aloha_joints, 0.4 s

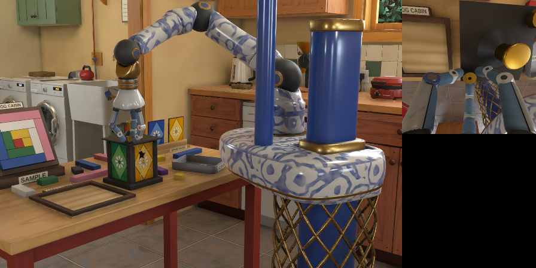R joints -28 54 69 101 -59 71 -147, 214 442 161, 9 -4 -99, -12 -99 3, 26, tips 0 -20 146, 20 11 147, -17 11 146. Torso joints 573. Base. Camera -1143 914 441, 87 -46 -19, -46 -89 0
[-0.491, 0.942, 1.203, 1.763, -1.038, 1.238, -2.562, 0.19, 0.000, -0.020, 0.146, 0.020, 0.011, 0.147, -0.017, 0.011, 0.146, 0.573, 0.000, 0.000, 0.000]

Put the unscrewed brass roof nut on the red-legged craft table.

[-0.552, 0.833, 1.063, 1.755, -0.904, 1.143, -1.746, 0.23, 0.000, -0.023, 0.146, 0.022, 0.012, 0.146, -0.020, 0.013, 0.146, 0.573, 0.000, 0.000, 0.000]
